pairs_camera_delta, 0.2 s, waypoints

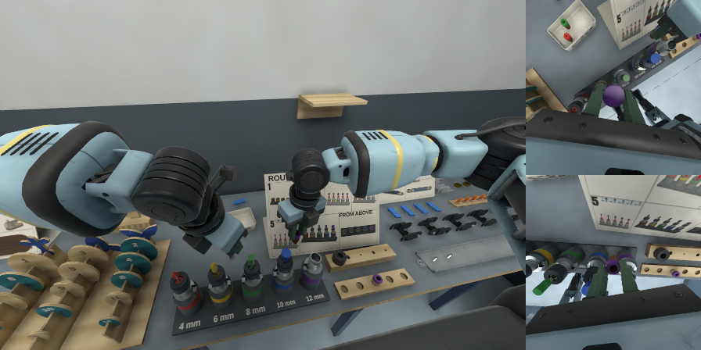R 93 158 482, -1 81 59, 89 -26 37, 23. L -70 142 370, 17 62 77, 81 35 -46, 33. Base. Head -10 36. Camera 605, 0 -81 -58

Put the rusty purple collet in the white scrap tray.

R: position x=-43 y=-17 z=+31 rotation rx=+1.0 ry=-0.3 rz=+0.5 grip=-23 | L: position x=+0 y=+0 z=+0 rotation rx=+0.0 ry=+0.1 rz=-0.1 grip=-32 | base forward=+0 left=+0 turn_left=+0.0
